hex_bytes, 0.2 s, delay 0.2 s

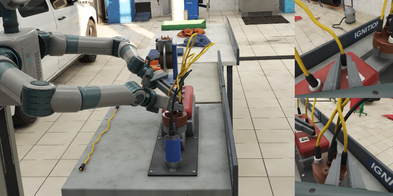R 85 568 1662, 63 45 64, 71 1 -71, 14. L 96 596 1881, 68 47 -56, -63 -1 -78, 14. Base. Camera 766, -2 30 95, 100 6 0

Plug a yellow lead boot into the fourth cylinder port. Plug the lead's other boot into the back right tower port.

8018008008037F5801C738008008008037F67FDC77800800800
